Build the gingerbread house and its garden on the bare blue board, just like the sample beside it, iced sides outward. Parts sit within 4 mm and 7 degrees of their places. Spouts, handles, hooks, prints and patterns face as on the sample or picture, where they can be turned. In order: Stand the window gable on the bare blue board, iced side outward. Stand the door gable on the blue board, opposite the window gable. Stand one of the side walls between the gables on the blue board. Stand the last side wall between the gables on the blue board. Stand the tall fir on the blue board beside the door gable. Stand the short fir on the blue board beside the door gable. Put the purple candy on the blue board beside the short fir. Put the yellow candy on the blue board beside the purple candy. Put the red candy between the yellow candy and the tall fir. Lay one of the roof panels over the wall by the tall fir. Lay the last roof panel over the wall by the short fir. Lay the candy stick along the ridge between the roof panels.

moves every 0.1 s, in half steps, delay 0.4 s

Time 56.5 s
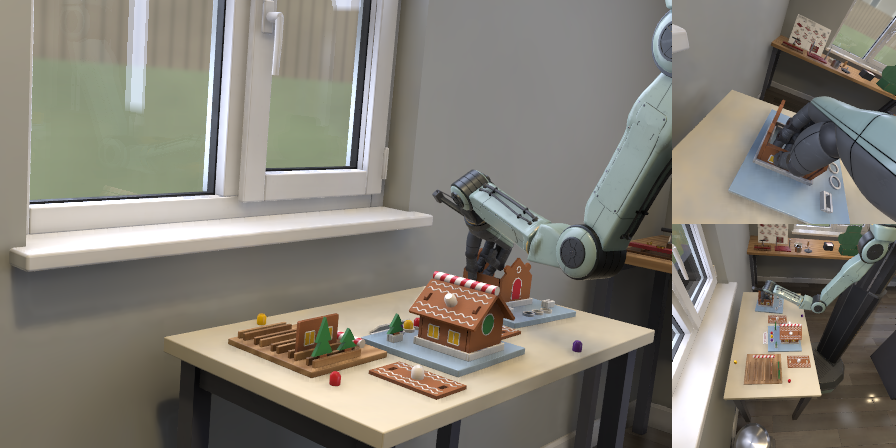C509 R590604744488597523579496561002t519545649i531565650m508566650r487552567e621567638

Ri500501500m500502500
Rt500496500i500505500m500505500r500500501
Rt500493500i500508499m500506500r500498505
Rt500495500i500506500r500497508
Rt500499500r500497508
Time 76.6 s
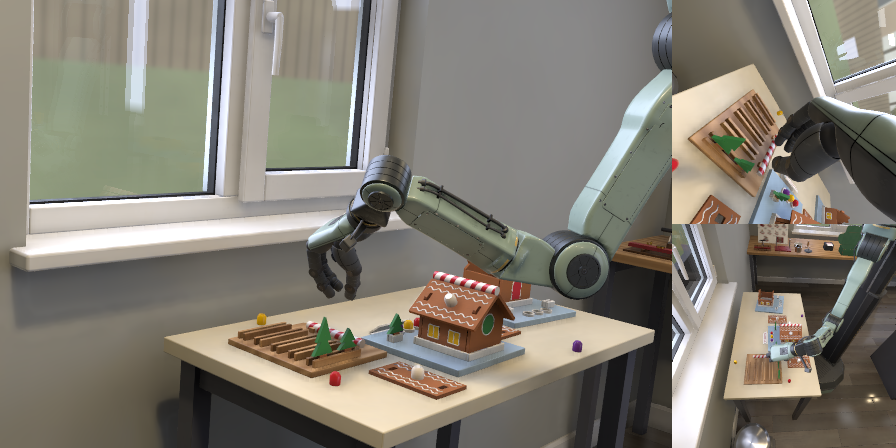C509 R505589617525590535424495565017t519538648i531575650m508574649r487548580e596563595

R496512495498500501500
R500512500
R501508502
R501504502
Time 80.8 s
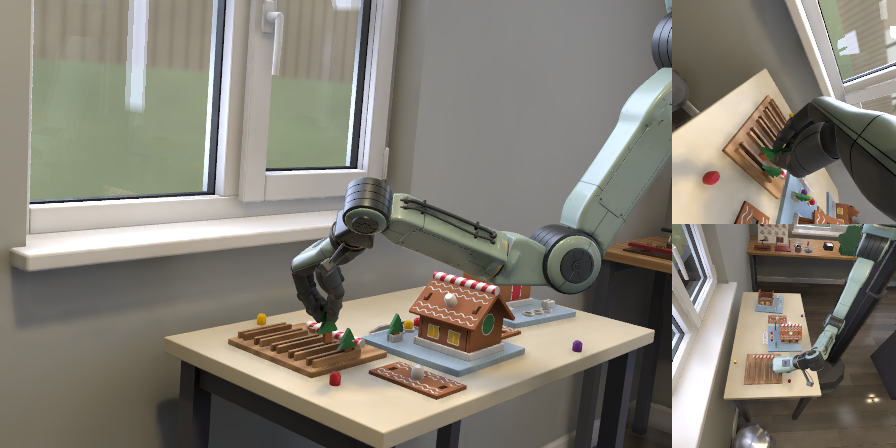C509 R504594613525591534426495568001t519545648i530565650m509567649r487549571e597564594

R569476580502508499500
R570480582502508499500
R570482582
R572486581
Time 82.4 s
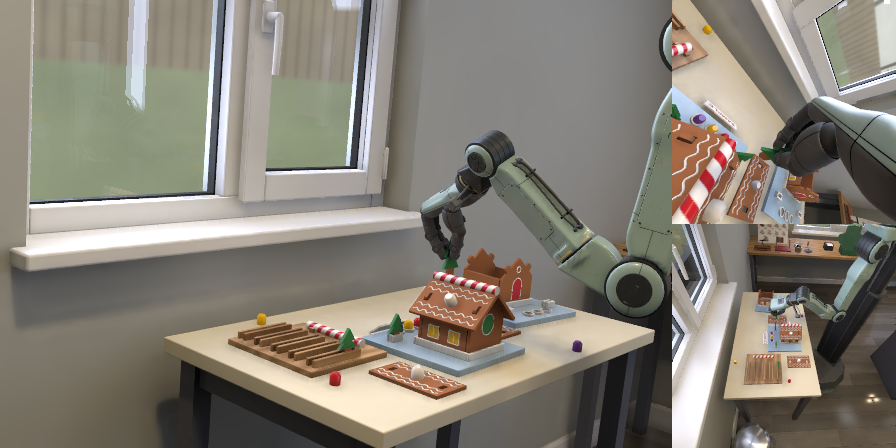C509 R567579682528591531433495574001t519545648i530565650m508567649r487552567e636575608

R575524573
R570530568
R565538562
R552544548
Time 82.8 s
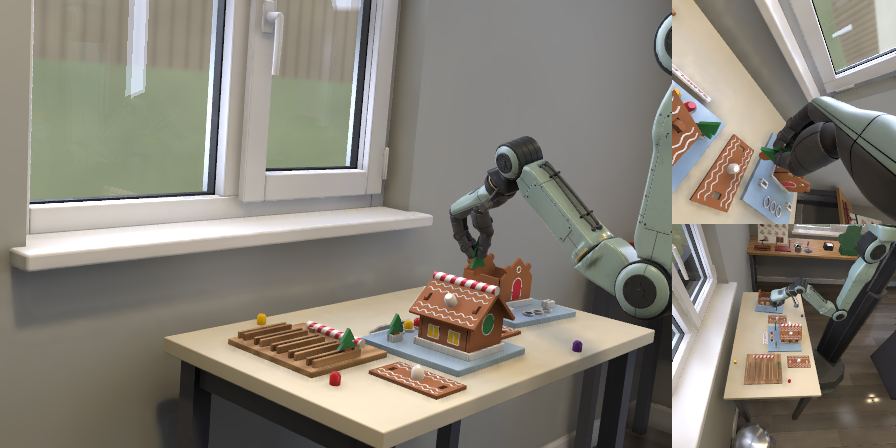C509 R582581697528591531433495574001t519545648i530565650m508567649r487552567e640575607

R533548533
R518544518
R505536506
R501526502
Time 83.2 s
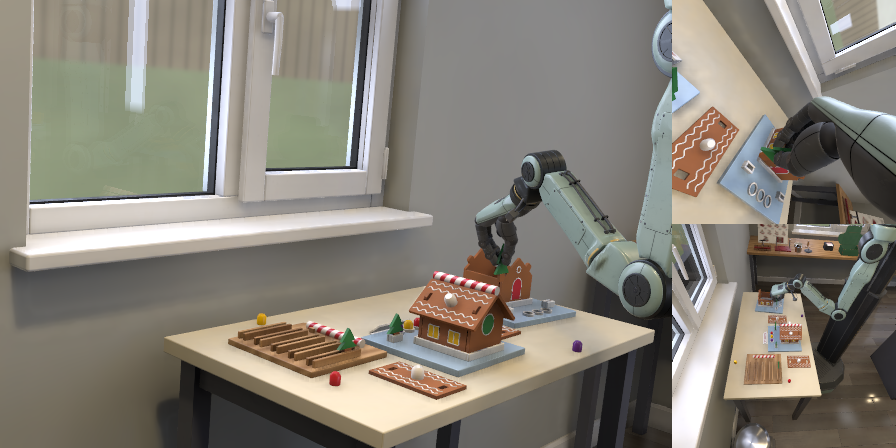C509 R598587712528591531433495574001t519545648i530565650m508567649r487552567e641575607

R498516501
R500510500
R500506500
R500504500
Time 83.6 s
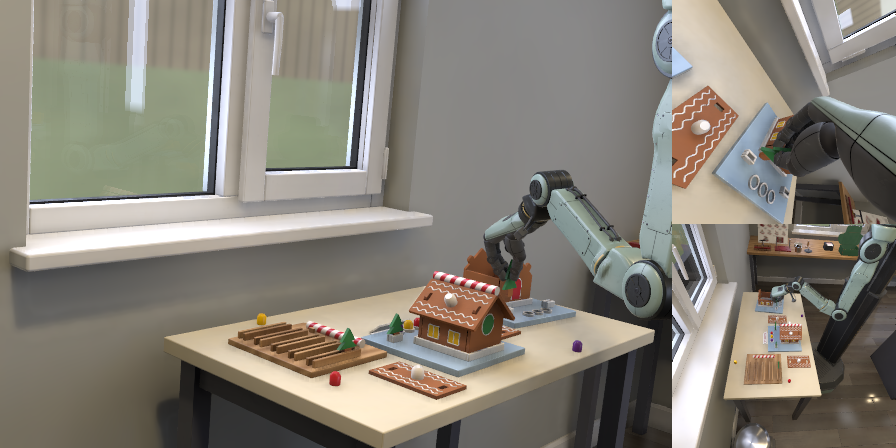C509 R603597717528591532434495575001t519545648i530565650m508567649r487552567e643575605

hold
hold
R499500498
R496502497501504502500
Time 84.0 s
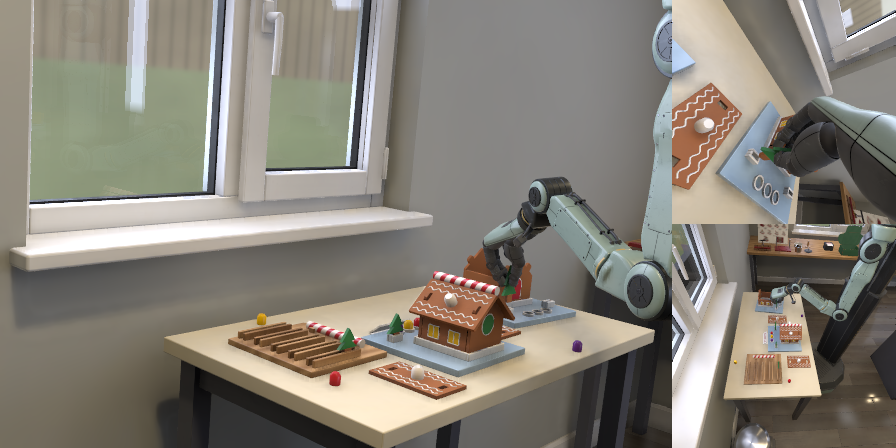C509 R603599717528590532434495575001t519545648i530565650m508567649r487552567e643575605

R496504497502508504500
R499508498502506504500
R499510498
R500512500i499493498
R500512500
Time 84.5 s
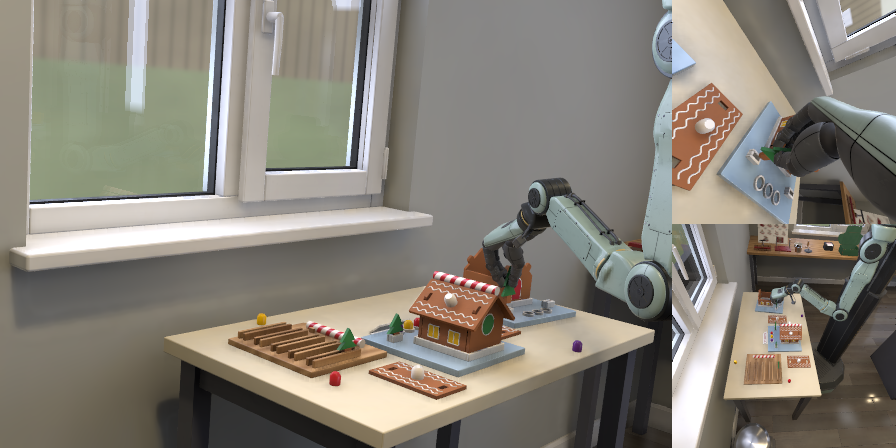C509 R602600717528591532435494576001t519545648i530565650m508567649r487552567e643575604

R500510500
R500510500
R500510500
R500510500
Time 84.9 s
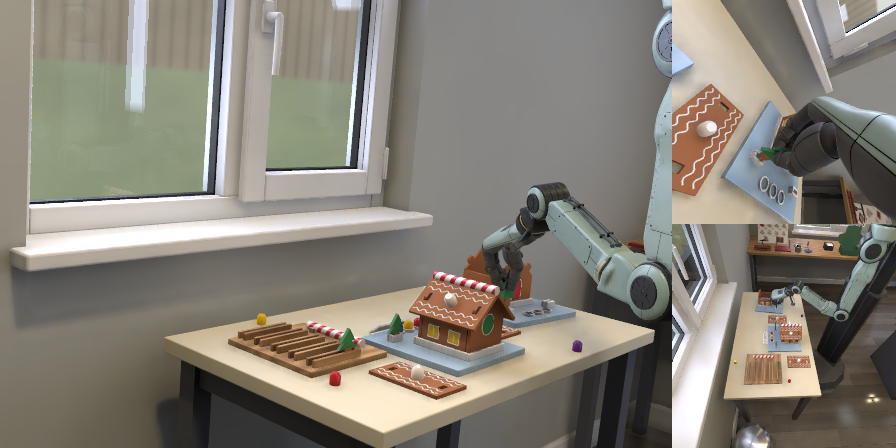C509 R602602717528591532437493577001t519545648i531565650m508567649r487552567e644575603

R500510500
R500510500
R500506500
hold
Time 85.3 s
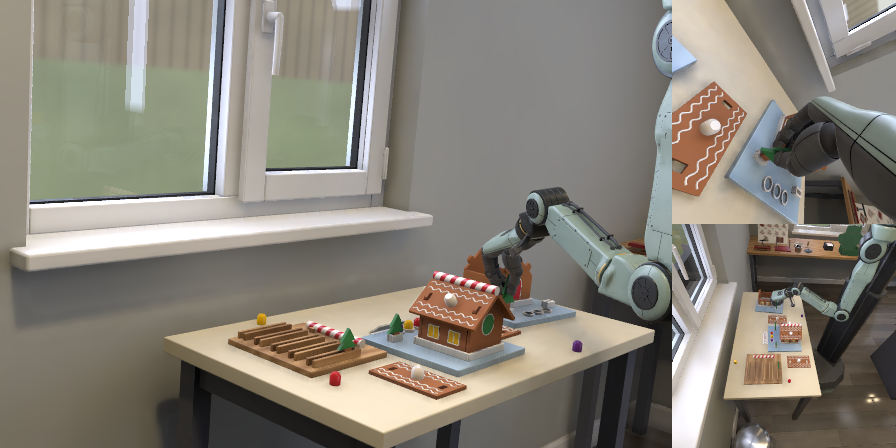C509 R602604717528591532437493577001t519545648i531565650m508567649r487552567e644575602

hold
Rt500507498i499497499m500497499
Rt501500500i500499500m500499500
Rt500499500i500501500m500501500
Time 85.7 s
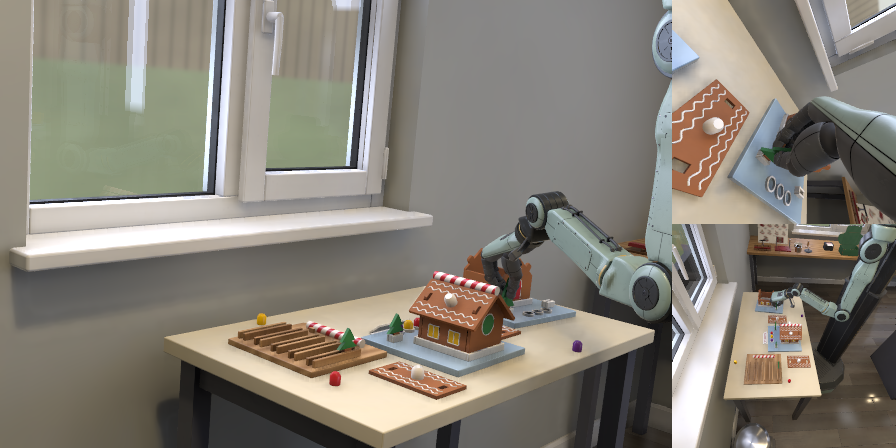C509 R602606717528591532437492577001t519545648i531565650m508567649r487552567e644575602

R500502500
Rt500500499i500501500m500501500
Rt500499500i500502500m500502500
Rt500495500i500506500m500506500r500500501
Rt500494500i500508500m500506500r500498505
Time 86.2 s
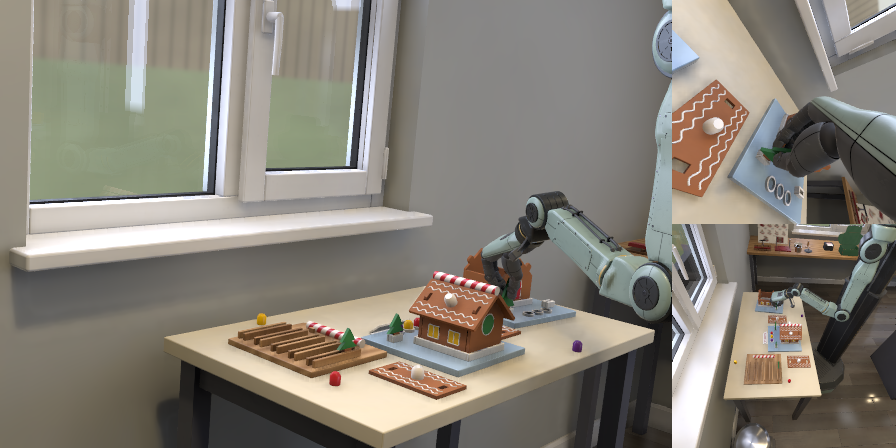C509 R602606717528591532436492577005t519543649i531567650m508568650r487552567e644575602

Rt500496500i500506500m500504500r500496508
Ri500502500r500497508
R499492498r500499506
R498478496r500500505
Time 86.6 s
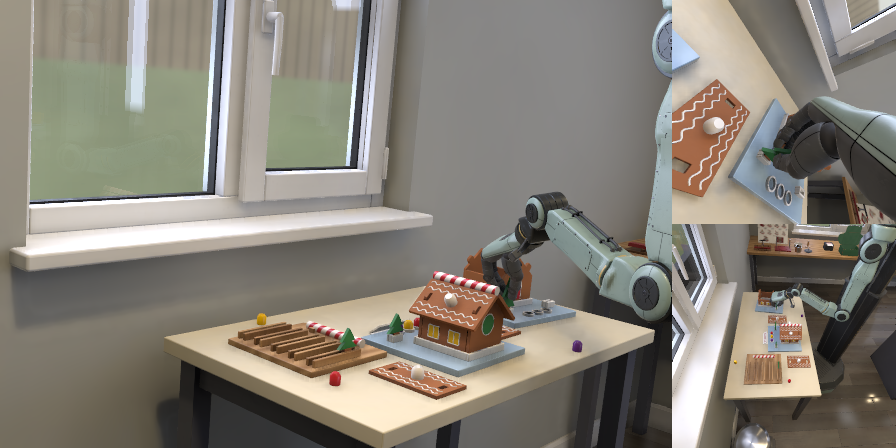C509 R602606717528591532437493577012t519540649i531570650m508572650r487552568e644575602

R495464494
R492454493
R487448486
R477442475
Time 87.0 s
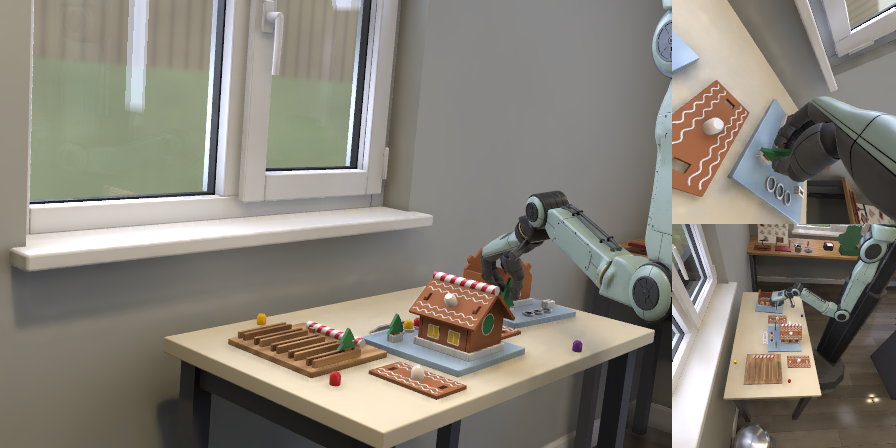C509 R602604716528591532437492577018t519538649i531574650m508574650r487549578e644575602

R463444460497500504500
R446450444495500507500
R434458432493498512500
R429466425492496515500
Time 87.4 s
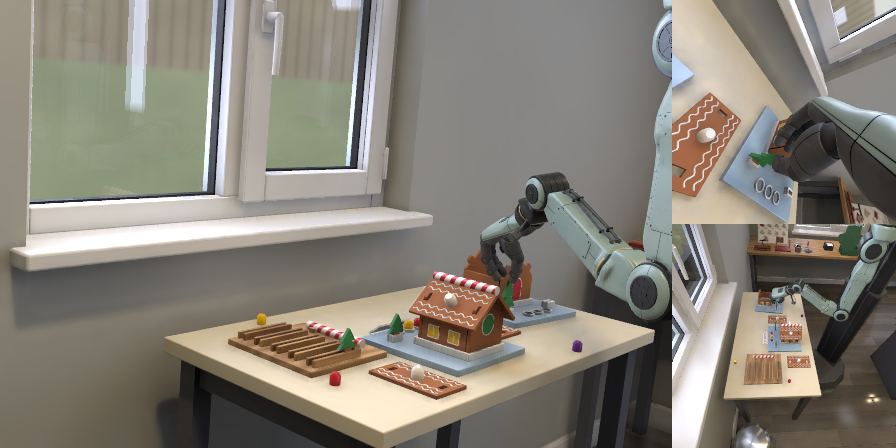C509 R599593713528591532436492577017t519538649i531574650m508574650r487549579e643575604

R430474423488494517500
R427480422486494518500
R425484423486494518500
R425488423484494519500
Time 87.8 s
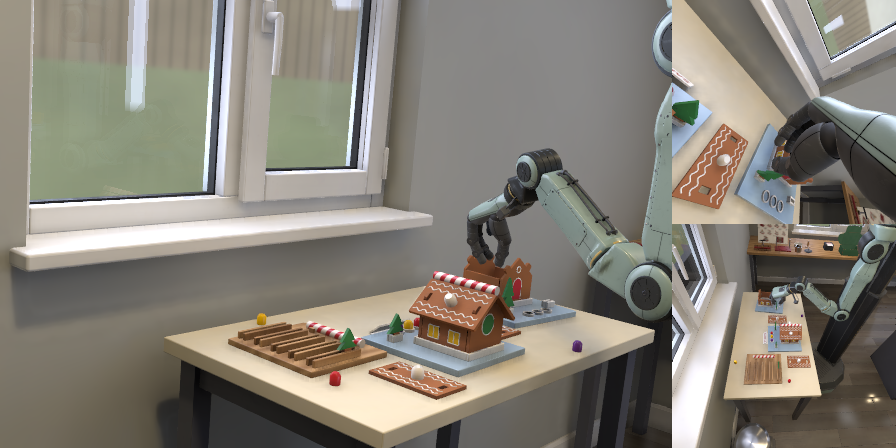C509 R585583699520594529436490576017t519538649i531574650m508574650r487549579e643575604

R427490422484494519500
R427494422484494517500
R425498423484494517500
R425500423484494517500
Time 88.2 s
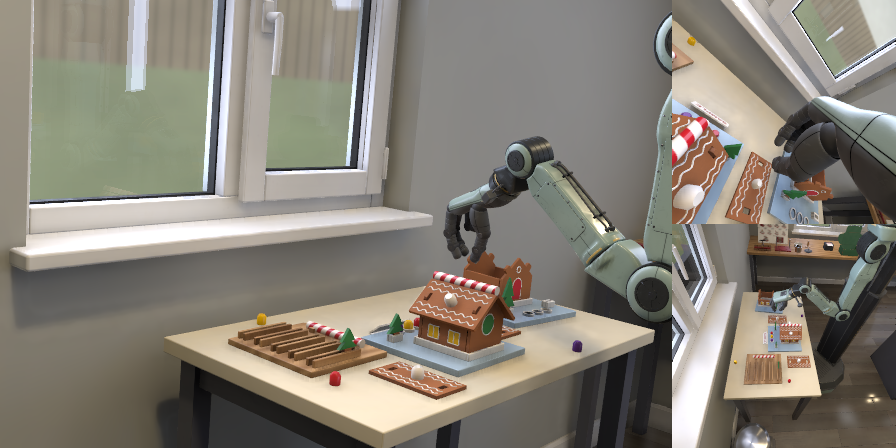C509 R569579681506598520434489574017t519538649i531574650m508574650r487549579e643575604

R425504423483494515500
R425508423481494516500
R425514423481494516500
R425518423483494515500
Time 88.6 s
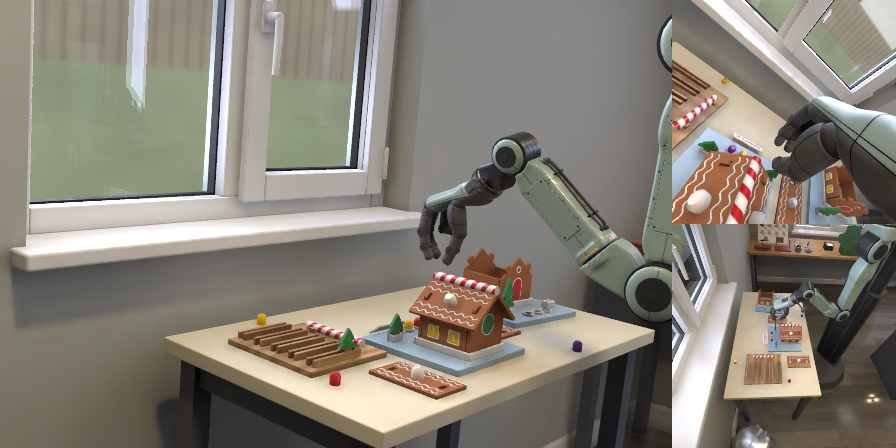C509 R552579664494599509433489573017t519538649i531574650m508574650r487549579e641575605

R426522425482494513500
R427530426482494513500
R430538429483496510500
R436544435486496509500
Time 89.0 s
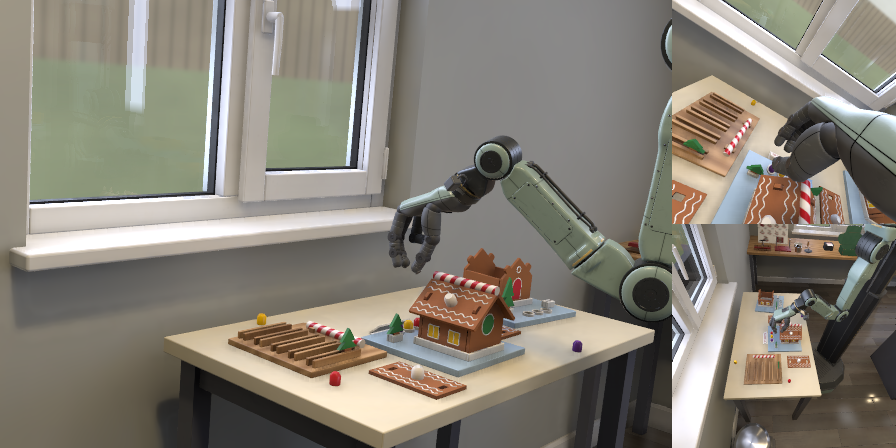C509 R538581648485599498431491572017t519538649i531574650m508574650r487549579e639575606

R448548447490498507500
R462550463
R475544476497500504500
R488536488
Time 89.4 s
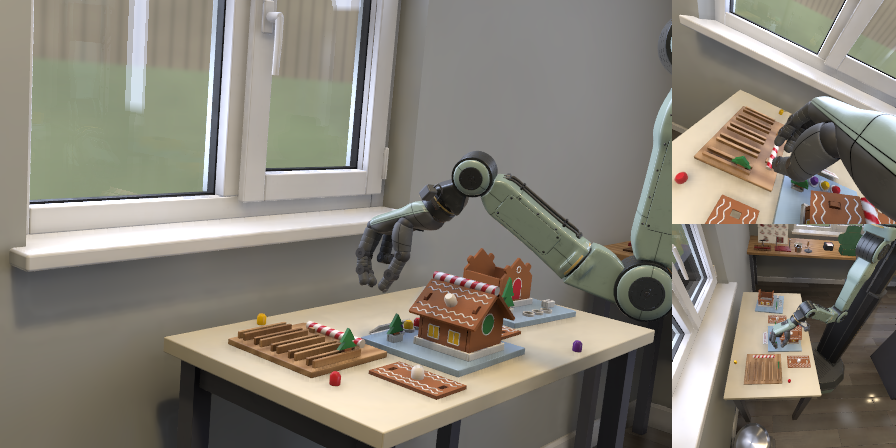C509 R521588630477596484429494570017t519538649i531574650m508574650r487549579e634574606

R496526495
R499518498
R499510498
R498506501
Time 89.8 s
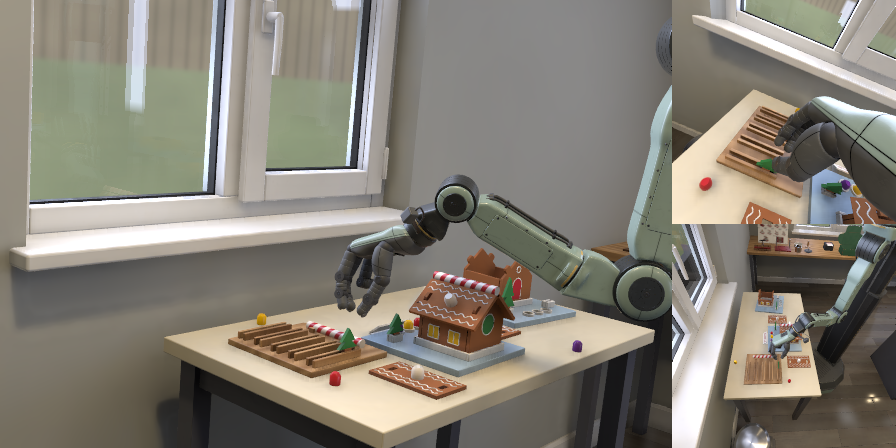C509 R515598624475595482429495570017t519538649i531574650m508574650r487549579e634574605

R498504501
hold
hold
hold
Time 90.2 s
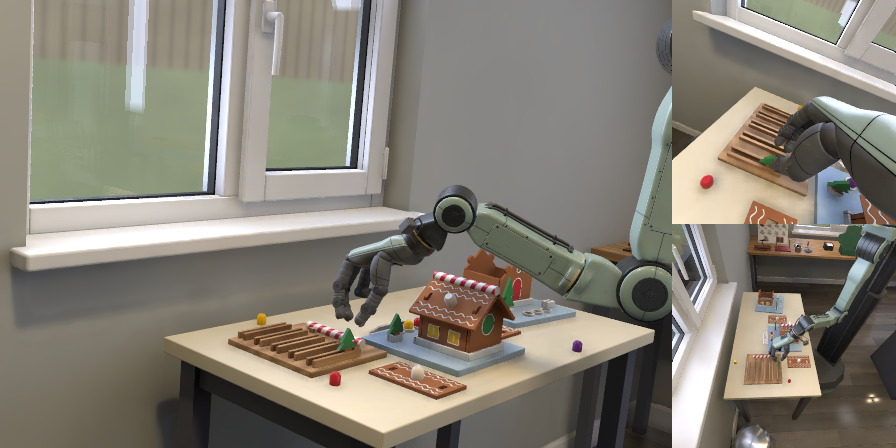C509 R514600624475595482429495570017t519538649i531574650m508574650r487549579e635574605

R499508498499498498500
R498518496497496499500
R498524496
R498526496500498500500
R498526496
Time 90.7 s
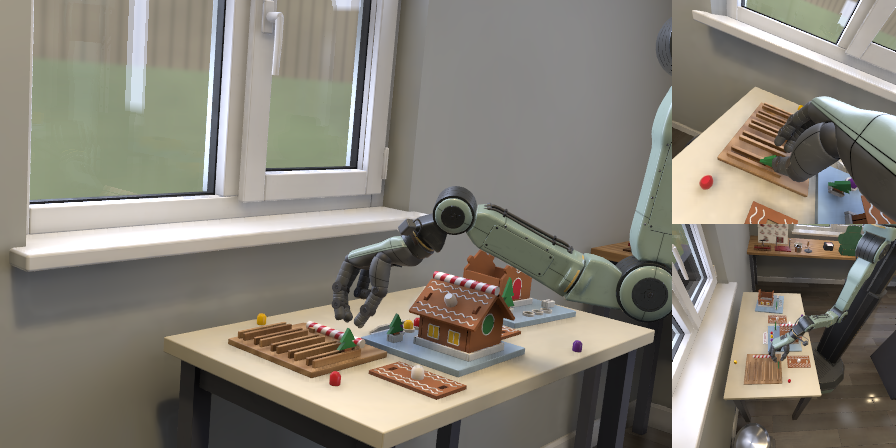C509 R514601624475595482429495570017t519538649i531574650m508574650r487549579e635574605

R496524497
R497522499
R497516499
hold
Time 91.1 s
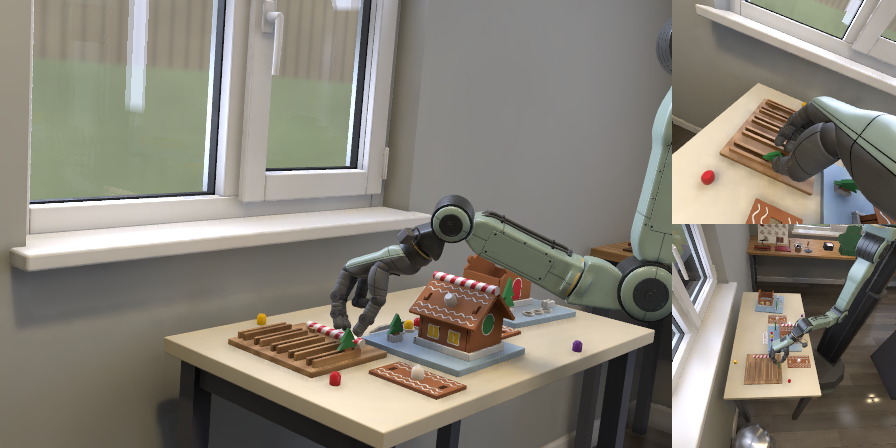C509 R514606623476595480427496568017t519538649i531574650m508574650r487549579e635575605

R502502499
hold
R500500500
Rt500502500i500497500m500499500
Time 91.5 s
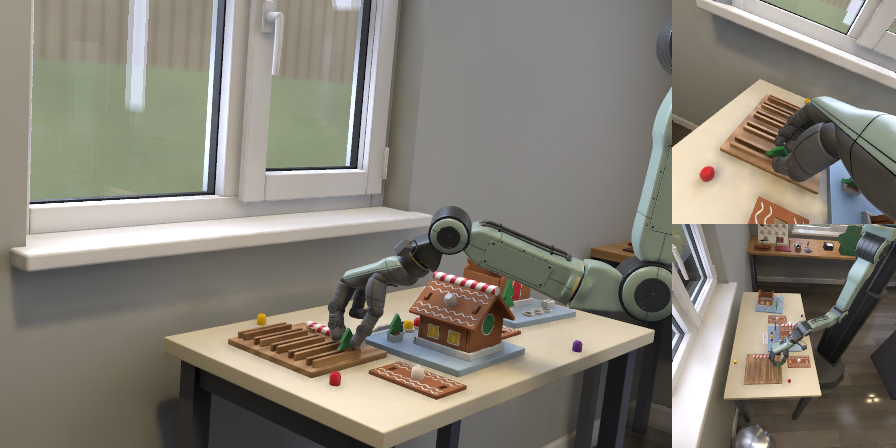C509 R513611622476595480427496568017t519538649i531574650m508574650r487549579e636575605

Rt500505500i500494500m500495500
Ri500494500
Rt500505500i500493499m500495500
Rt500504500i500493499m500495500
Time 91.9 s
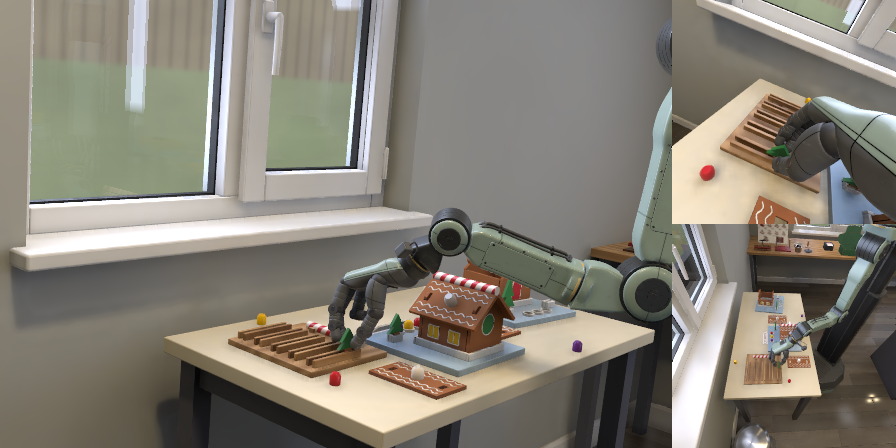C509 R513611622476595480427496568017t519538649i531573650m508574650r487549579e636575605

Rt500504500m500495500
Rt500499500i499500500m500498500
Rt501507498i499498499m500498499r500500499
Rt502513496i498495498m500496497r500500497
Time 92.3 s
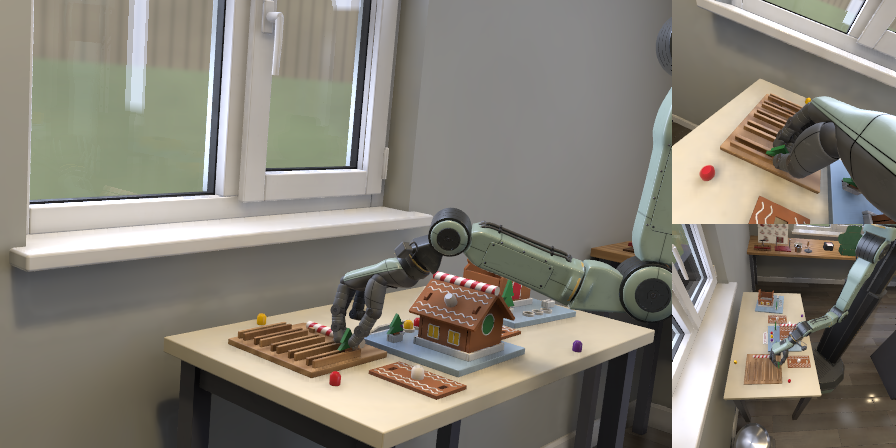C509 R513611622476595480427496568005t519543649i531566650m508568650r487549579e636575605

Rt502517494i498492497m499494496r500500496
R500498500
R500488500i498491497m499493497r500500497
R500476500r500500497
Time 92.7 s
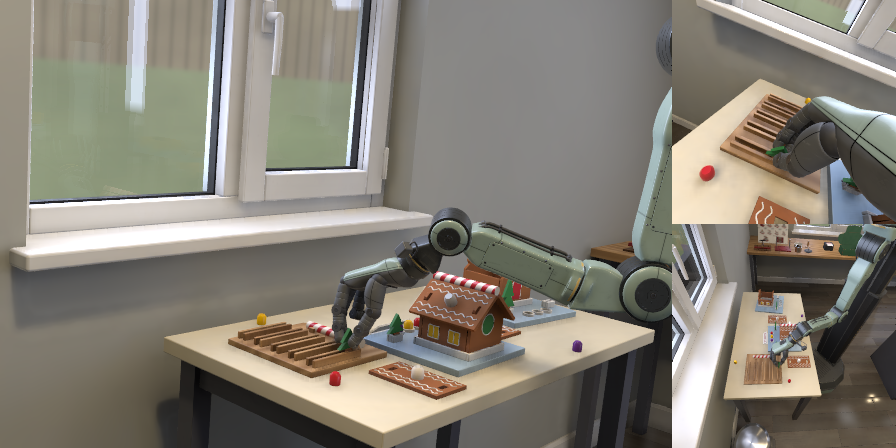C509 R513611622476595480427496568003t519543649i531565650m508566650r487549579e636575605

R500468500r500500497
R502460504r500501497
R511450514
R523440529i499492497r500501497
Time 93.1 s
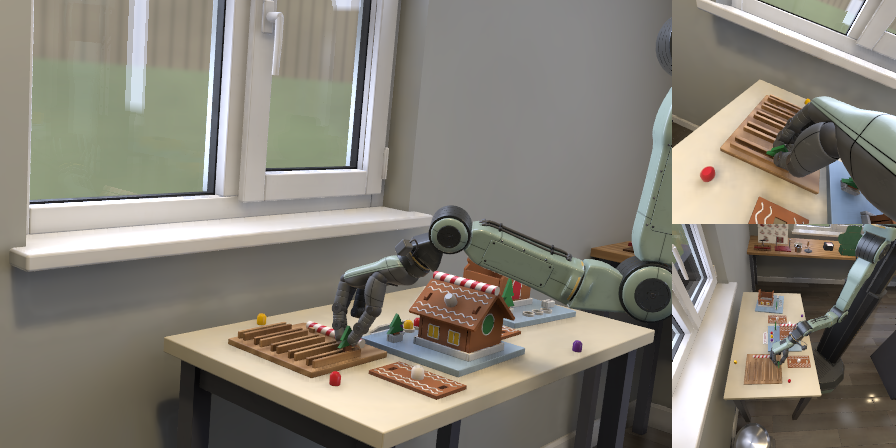C509 R513609622476595480427496568001t519545648i530565650m508566649r487549574e636575605

R539436550
R552440566t501515495r500501497
R559450576
R563460581
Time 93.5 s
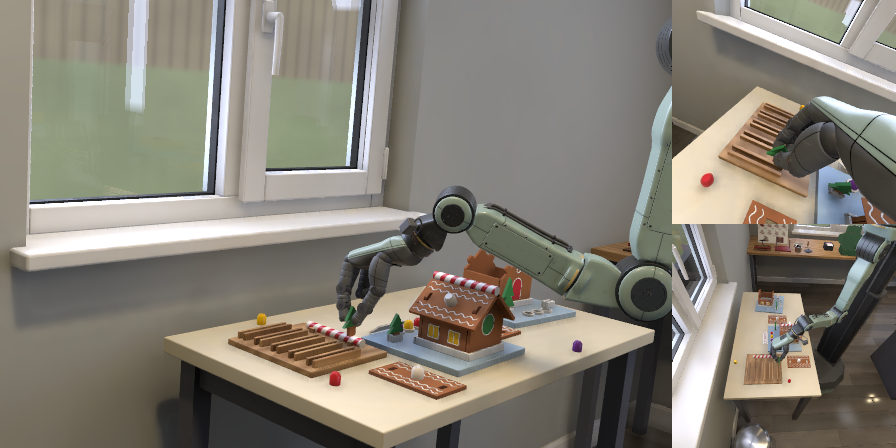C509 R515599625476595480427495568001t519545648i530565650m508566649r487550571e635574605

R566468582
R568472581
R570476582
R573480583499502498500
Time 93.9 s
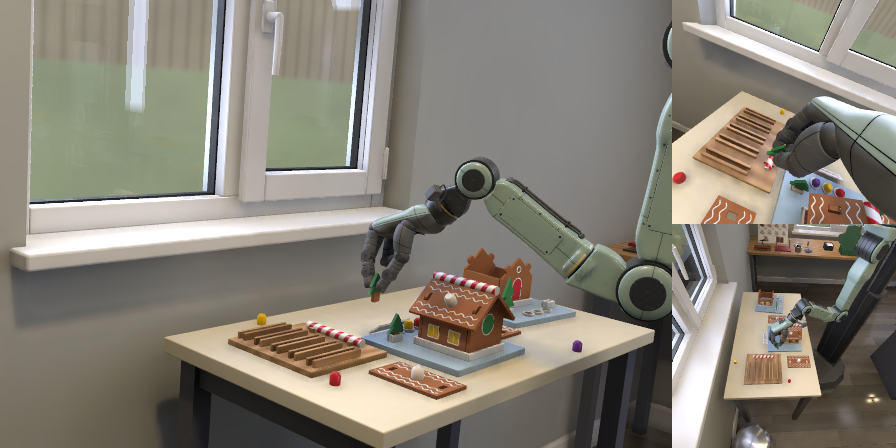C509 R528586642475595480427495568001t519545648i531564650m508566649r487551568e637575606

R575486582
R574488580500504500500
R574492580502504499500
R576494579502504499500
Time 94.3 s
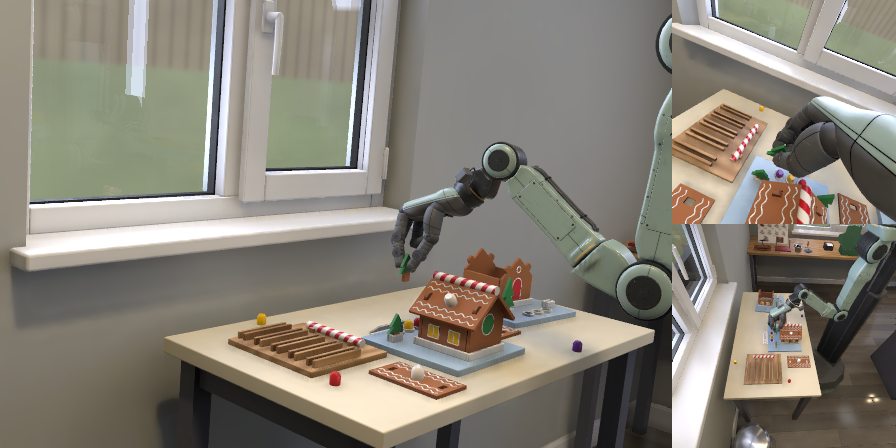C509 R544580659475595480427496569001t519545648i531564650m508566649r487551568e639575607

R579498577501506497500
R579500577
R579502577500504500500
R581506576500504500500
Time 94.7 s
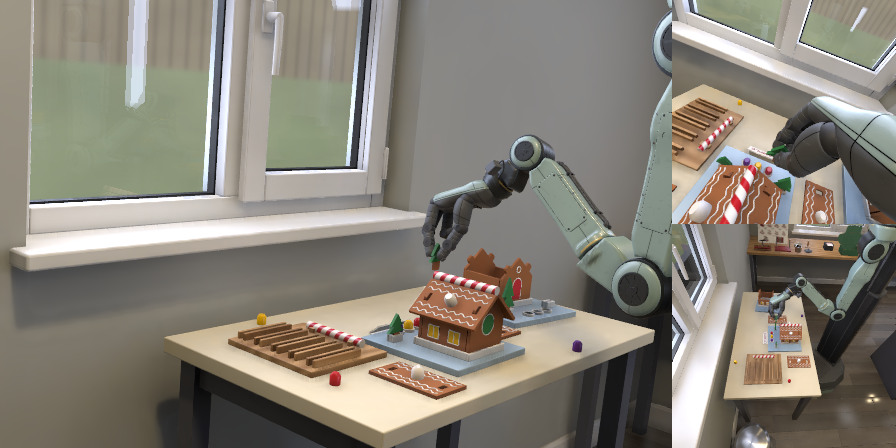C509 R558578675475595481429495570001t519545648i531564650m508566649r487551568e639575609

R580508575501506497500
R579510573
R581512572501504497500
R584514573500506500500
